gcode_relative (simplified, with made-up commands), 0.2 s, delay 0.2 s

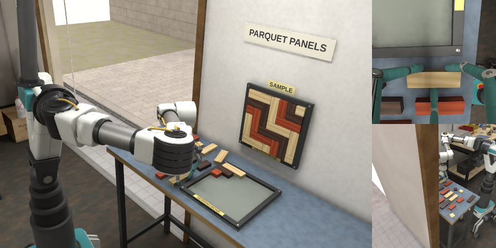R 460 -277 18, 0 0 -100, -93 38 0, 48, tips 0 -30 199, 27 15 199, -27 16 199. Base. Camera -162 -1114 797, 53 71 -46, 81 -58 5

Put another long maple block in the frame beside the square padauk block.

G91 G1 X-0.1 Y-0.7 Z6.7 A0.0 B0.0 C0.0 S28.4
M100 (thumb) 0.0 2.8 -1.0
M100 (index) -2.9 -1.8 -0.5
M100 (middle) 4.9 -1.7 -0.9
